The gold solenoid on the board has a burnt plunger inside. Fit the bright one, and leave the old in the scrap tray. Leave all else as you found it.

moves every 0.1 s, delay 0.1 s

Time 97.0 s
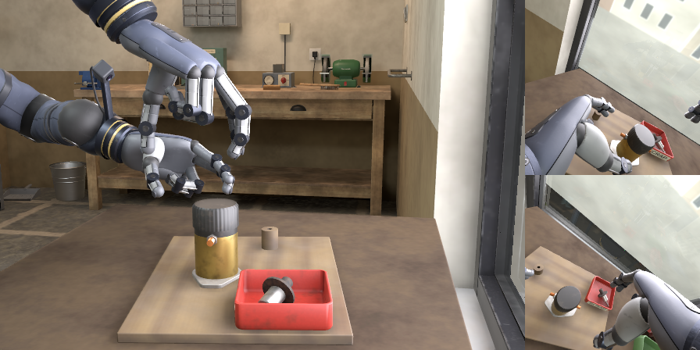C511 R480520418500600500599500485086t515496624i524597626m506597626r490541566l478539559e443460342 L476539456542544421412500453086t515504624i523404625m506403626r490460566l479461559e391527550

R495489485500485500500 L495480509
R496491488500488500500 L496484507
R497494492500491500500 L497488506
R499497496500495500500
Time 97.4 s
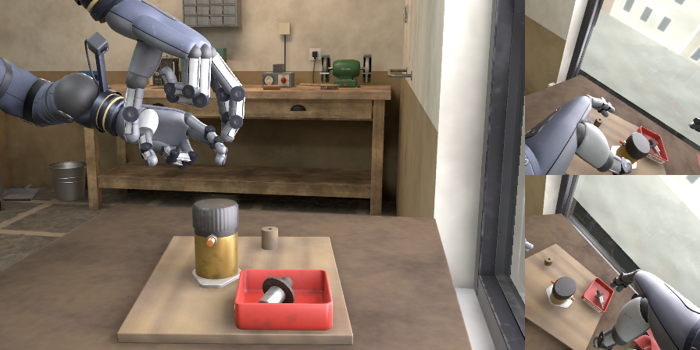C511 R478516412500600500600500507086t515496624i524597626m506597626r490541566l478539559e435461331 L473531460542544421412500453086t515504624i523404625m506403626r490460566l479461559e390521555

R500499499 L500498502
hold
L500500500
hold
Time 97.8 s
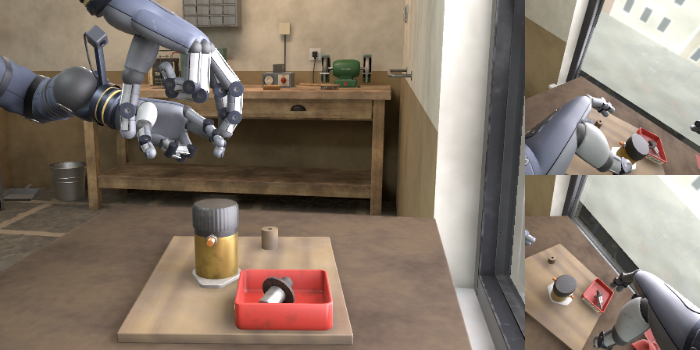C511 R478515411500600500599500512086t515496624i524597626m506597626r490541566l478539559e434462329 L473529461542544421412500453086t515504624i523404625m506403626r490460566l479461559e390519556

hold
hold
hold
hold
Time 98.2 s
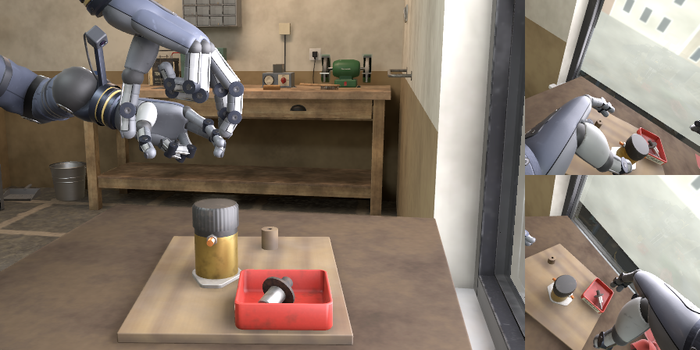C511 R478515411500600500599500512086t515496624i524597626m506597626r490541566l478539559e434462329 L473529461542544421412500453086t515504624i523404625m506403626r490460566l479461559e390520555

hold
hold
hold
hold
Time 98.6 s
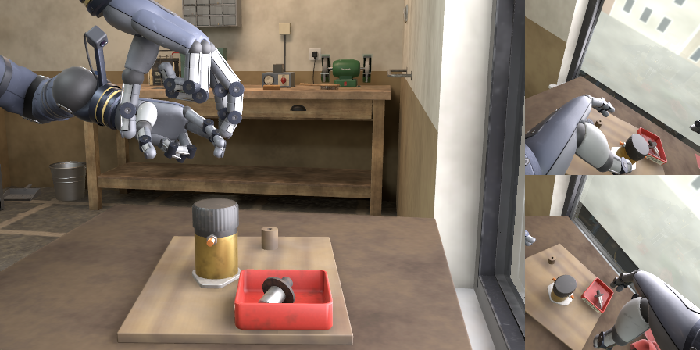C511 R478515411500600500599500512086t515496624i524597626m506597626r490541566l478539559e434462329 L473529461542544421412500453086t515504624i523404625m506403626r490460566l479461559e390520555

done
